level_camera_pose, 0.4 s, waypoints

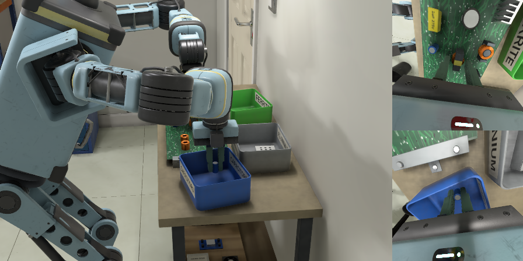R 35 640 1110, 0 100 -1, 100 0 9, 15. L -23 620 1388, 0 100 0, 100 0 6, 34. Base. Camera 660, -1 44 90, 100 2 0
R509660527500600499600500509015 L494655597500600500600500506034 B500500500

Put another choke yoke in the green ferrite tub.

R509664528500600500600500508000 L494655597500600500600500506000
